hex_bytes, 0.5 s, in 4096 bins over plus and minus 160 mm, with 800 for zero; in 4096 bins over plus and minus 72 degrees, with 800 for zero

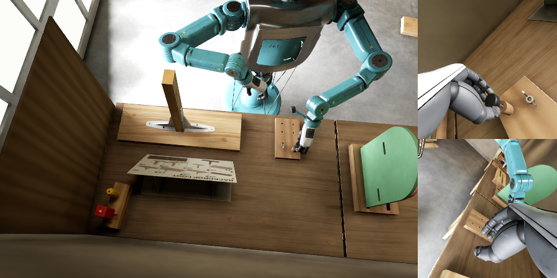R 208 1065 583, 0 100 0, 96 0 -29, 27, tips 15 26 125, 21 68 125, 4 68 125. L 423 1195 393, 0 100 0, 9 0 100, 22, tips 15 -27 124, 21 -66 125, 4 -63 125. Base. Camera 1294, 1 94 33, 100 -1 0

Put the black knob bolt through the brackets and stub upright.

74A92B8C78008007D5B888008008008008008008008008007FA8076B7800800800EBB8037F1806800800800800800800800800800
